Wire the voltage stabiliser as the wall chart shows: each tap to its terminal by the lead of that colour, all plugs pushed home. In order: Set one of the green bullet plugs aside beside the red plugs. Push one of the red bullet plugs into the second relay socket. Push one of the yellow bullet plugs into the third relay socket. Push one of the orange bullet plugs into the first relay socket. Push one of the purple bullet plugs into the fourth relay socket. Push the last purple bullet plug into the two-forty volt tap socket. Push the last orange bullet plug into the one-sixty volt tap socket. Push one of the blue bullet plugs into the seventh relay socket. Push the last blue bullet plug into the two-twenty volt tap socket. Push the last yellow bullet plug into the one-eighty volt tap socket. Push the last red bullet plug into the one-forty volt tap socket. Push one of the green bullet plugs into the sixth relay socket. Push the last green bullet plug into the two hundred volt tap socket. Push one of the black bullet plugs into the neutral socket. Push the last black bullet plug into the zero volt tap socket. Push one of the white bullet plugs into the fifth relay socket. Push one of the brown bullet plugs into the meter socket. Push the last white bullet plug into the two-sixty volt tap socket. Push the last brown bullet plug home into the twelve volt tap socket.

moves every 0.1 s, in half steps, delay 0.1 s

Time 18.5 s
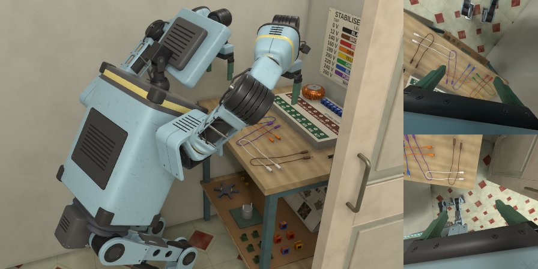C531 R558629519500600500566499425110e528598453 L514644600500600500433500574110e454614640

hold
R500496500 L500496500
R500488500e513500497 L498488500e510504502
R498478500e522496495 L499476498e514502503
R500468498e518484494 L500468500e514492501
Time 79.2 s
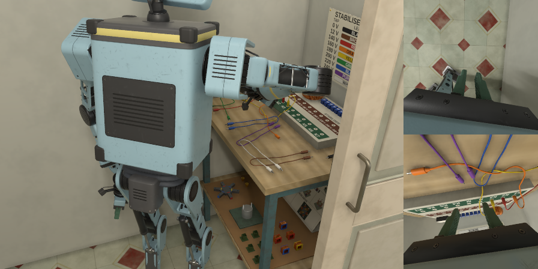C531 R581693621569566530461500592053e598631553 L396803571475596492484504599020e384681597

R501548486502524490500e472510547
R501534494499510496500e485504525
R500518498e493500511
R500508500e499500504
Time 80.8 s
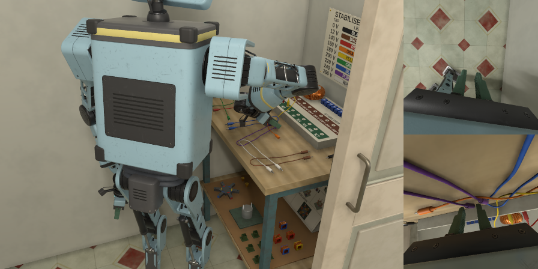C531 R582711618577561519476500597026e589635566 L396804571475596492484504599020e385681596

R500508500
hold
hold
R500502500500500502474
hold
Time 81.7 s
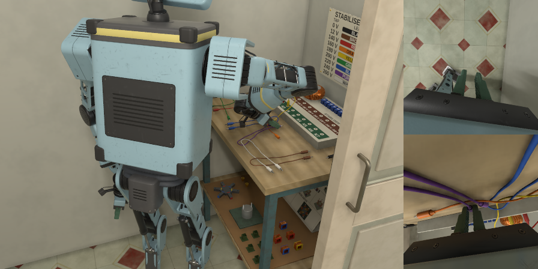C531 R582712618576562519476500597011e589636566 L396804571475596492484504599020e384681597

hold
hold
R500492498
R500478498
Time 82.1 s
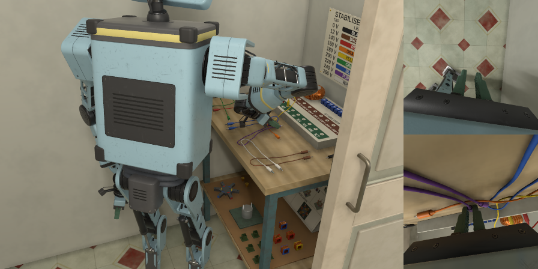C531 R582712618576562519476500597010e589636566 L396804571475596492484504599020e384681597

R501456502500496502500
R503438503499490504500
R509422506495476513500
R513412507490460522500e554416431
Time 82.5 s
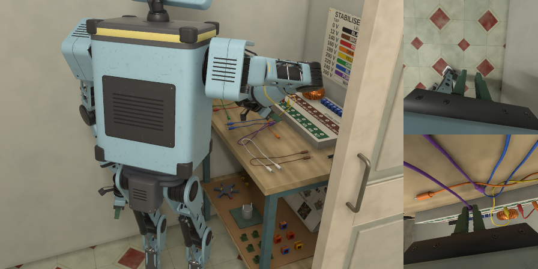C531 R583701618573564523470500595010e593631564 L396804571475596492484504599020e384681597

R515406508484444529500
R513410507477434533500
R513432505474434531500e532432399
R512458503473436526500e517452426
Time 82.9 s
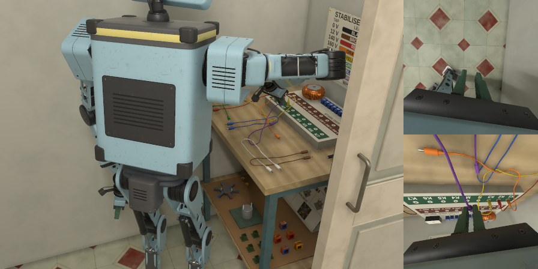C531 R585682620544581538433501575010e604613545 L396804571475596492484504599020e385681596

R512478503471438524500e508470452
R512494501468440521500
R515500500467438516500
R516502496464436512500
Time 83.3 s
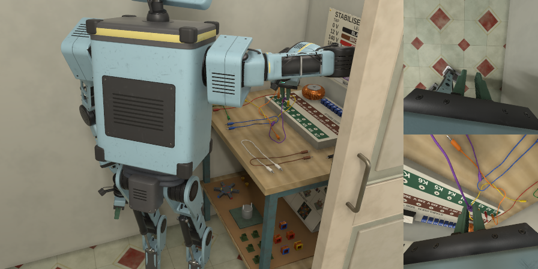C531 R588678620513594531407500537010e607606534 L396804571475596492484504599020e385681596

R518502494461434507500
R520504493458430502500
R524502494455426497500
R527500492457426489500e480486571
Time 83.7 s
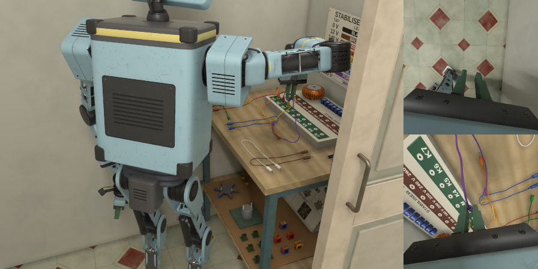C531 R592679619499600506401500487010e605604541 L396804571475596492484504599020e385681596

R531498493459426483500e477482568
R534496494460426478500
R536498497463428474500
R537496501469428469500
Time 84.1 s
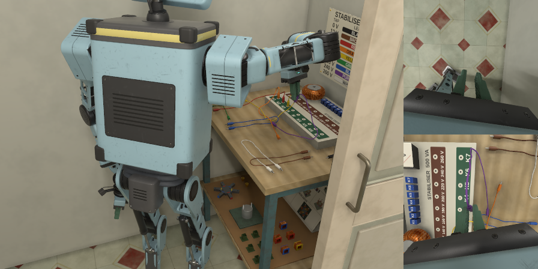C531 R599679618517596480422500437010e600601556 L396804571475596492484504599020e385681596

R538494503473428466500
R536498505478432466500
R531508508484438467500
R523526508492456475500
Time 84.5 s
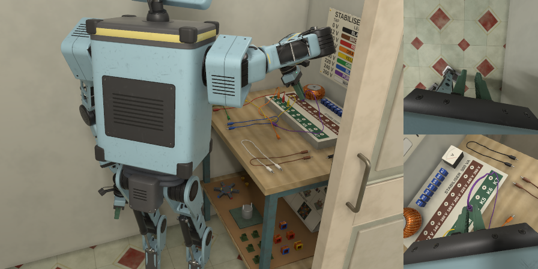C531 R607678618550584480464500407010e597600562 L396804571475596492484504599020e385681596

R513542505496472484500e502532500
R506556501e502548500
R502560499
R500546502
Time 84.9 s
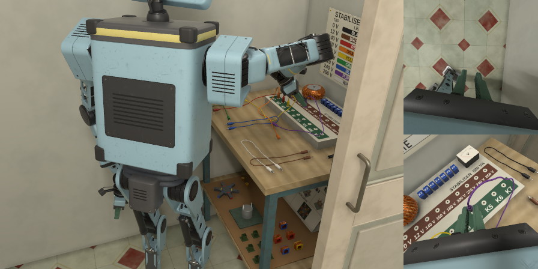C531 R609688619561578487481499402010e597606563 L396804571475596492484504599020e385681596

R498530501
R498514500
hold
hold
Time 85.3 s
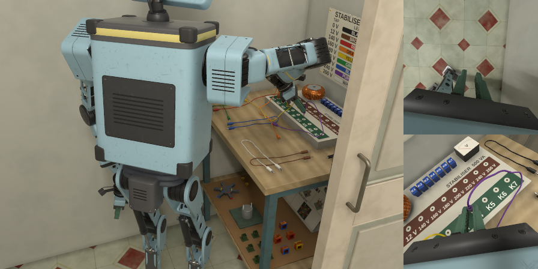C531 R609694619561578488481500402010e596610565 L396804571475596492484504599020e385681596

hold
R502506499501498502500
R505514497501498504500
R505516497
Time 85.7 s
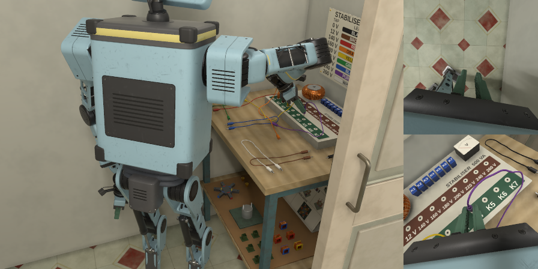C531 R609694619561579489481500402010e596610565 L396804571475596492484504599020e385681596

R502514500
R500514502
R500514500
R500512500
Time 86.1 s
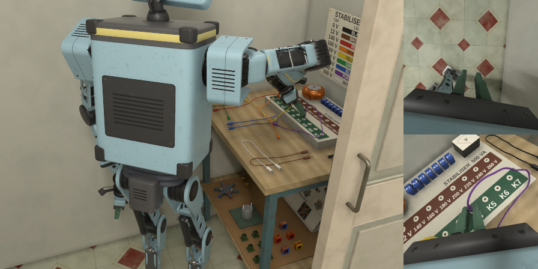C531 R610698619560579488481500402010e596611565 L396804571475596492484504599020e385681596

R500510500
R500508500
hold
hold
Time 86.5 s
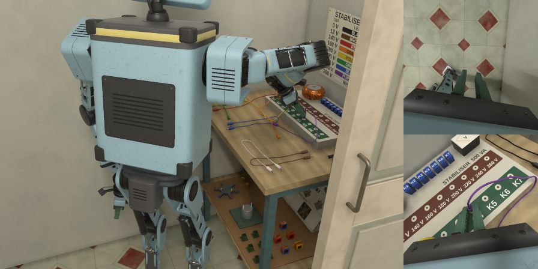C531 R610699619560579488481500402010e596612565 L396804571475596492484504599020e385681596

hold
hold
hold
R500512500
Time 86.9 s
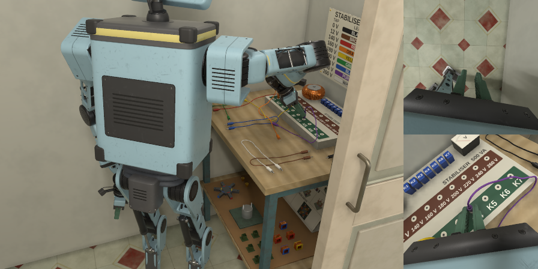C531 R610699619560579488481500402010e596612565 L396804571475596492484504599020e385681596

R500520500
R500524500
R500526500
R500524500
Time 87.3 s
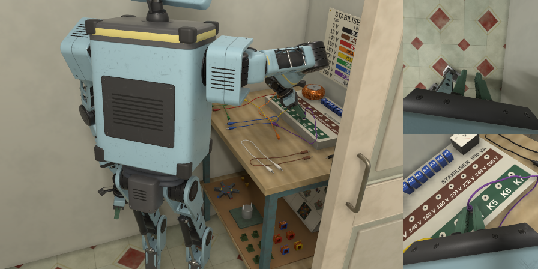C531 R610701619561578488481500402010e595614566 L396804571475596492484504599020e385681596

R500516500
R500512500
R500506500
hold
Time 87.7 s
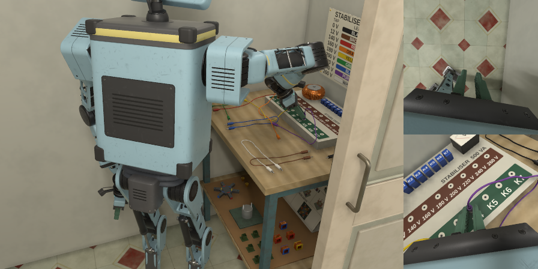C531 R610701619561578488481500402010e595614566 L396804571475596492484504599020e385681596

hold
hold
hold
R500504500501500502520
hold
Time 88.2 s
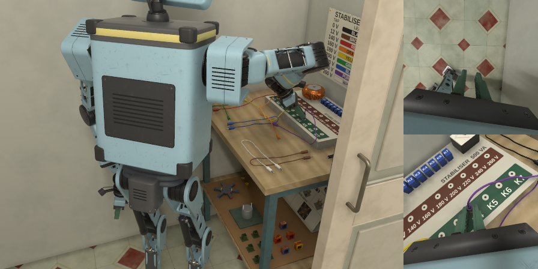C531 R610701619561579488481500402010e595614566 L396804571475596492484504599020e385681596

hold
hold
R498496501
R495488503
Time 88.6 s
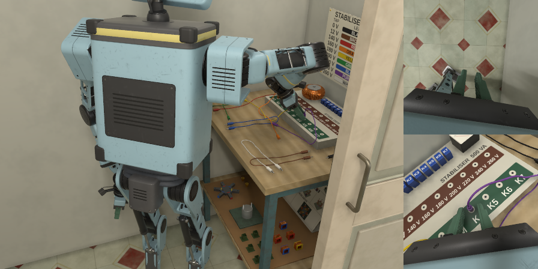C531 R610702619560579489481500402030e595614566 L396803571475596492484504599020e385681596

R489474503
R483458502
R477448502
R474442504499502504500
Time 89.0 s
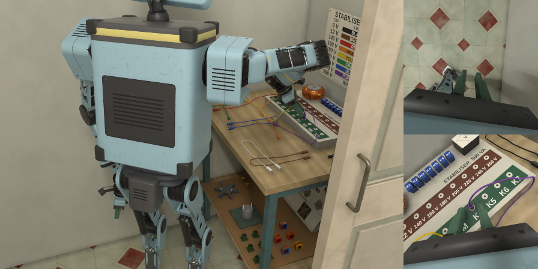C531 R607696620560579489481501402030e596611565 L396804571475596492484504599020e385681596

R472442503501508513511
R469446500506516526500
R464458497512526542518
R462470497519534556500
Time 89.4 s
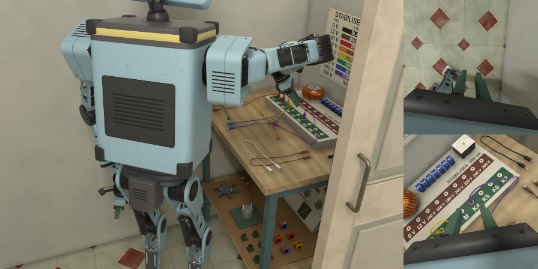C531 R601684620551585488476500403041e598605562 L396804571475596492484504599020e385681596

R459484498526538562500e526498438
R459496498531540564500e526508430
R460502502536542563500e524518420
R462502505541542560500e522524413
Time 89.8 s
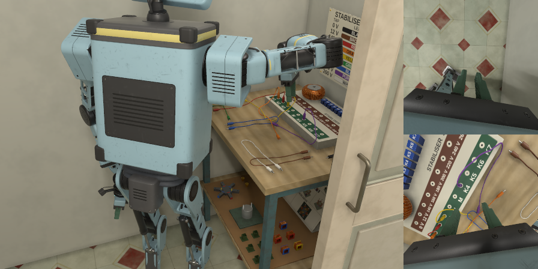C531 R592679620508600496451501413051e603605549 L396804571475596492484504599020e385681596

R463508507546540555500e517526409
R465524508549538552500
R469546509548536545500
R473574508544532538500
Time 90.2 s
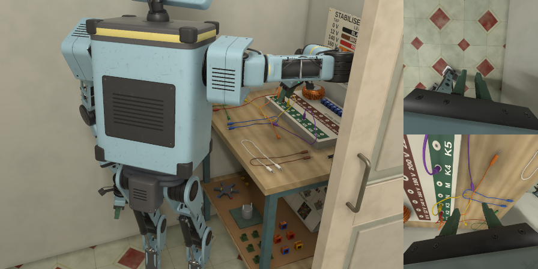C531 R584681621471591531427500432051e607610531 L396803571475596492484504599020e385681596

R480584505536526528500
R489582501527518517500
R494566500515510508500
R496546499
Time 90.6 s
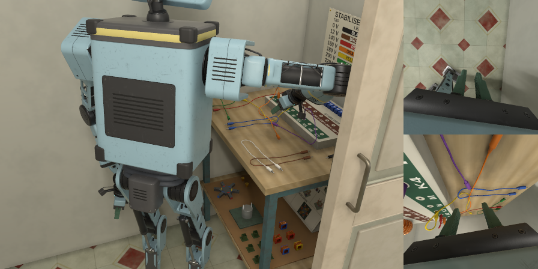C531 R580696623462571559415499447051e606619524 L396804571475596492484504599020e385681596

R499524498502502500500
hold
hold
hold
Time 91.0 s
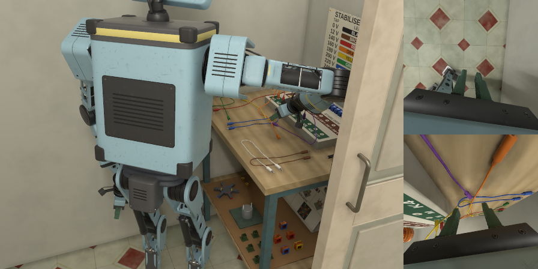C531 R580702623463569562414500449051e606622525 L396804571475596492484504599020e385681596

R500502500
R500508502500500500472
R497518505500504500500
R494530507500506500500
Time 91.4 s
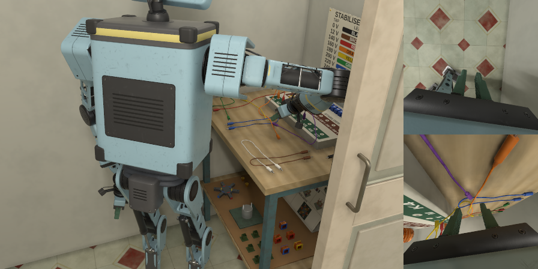C531 R580703623463569562414500449035e606622525 L396804571475596492484504599020e385681596

R496540509500508500500
R499538506500506500500
R498526501
R500514500
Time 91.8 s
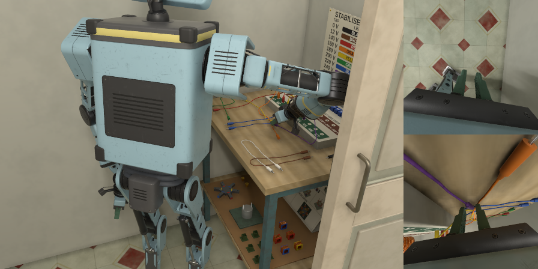C531 R579711624466569563412500453023e605626529 L396804571475596492484504599020e385681596

hold
hold
hold
R500506500500500500477
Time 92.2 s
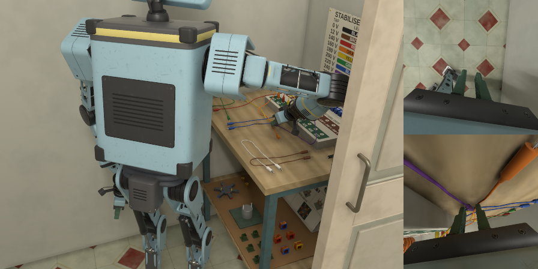C531 R579711624466569564412500453023e604627529 L396804571475596492484504599020e385681596

hold
hold
hold
hold
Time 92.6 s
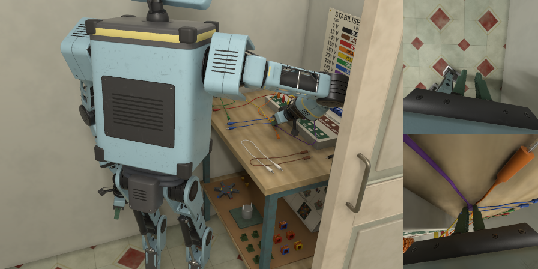C531 R579711624465569564412499453010e604628528 L396804571475596492484504599020e385681596

hold
R504496501
R504484501499500498500e507476504
R506460501
R507438498495496497500
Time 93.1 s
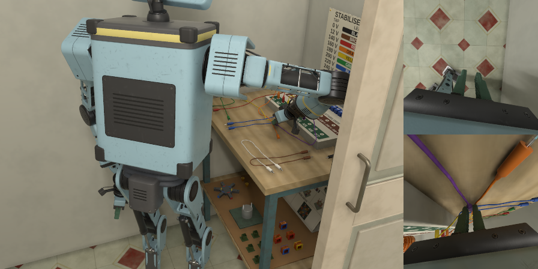C531 R579709624466569563412500453010e605626529 L396804571475596492484504599020e385681596

R517420492487490493500
R528412486479482486500
R542408480470474480500
R554412474463468474500
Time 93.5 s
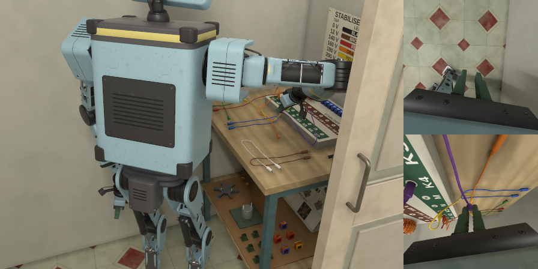C531 R584691622466578552417501445010e607615526 L396804571475596492484504599020e384681597

R565434471457462466500
R574458467454458460500
R581482465456454452500e496472559
R587494464458450444500
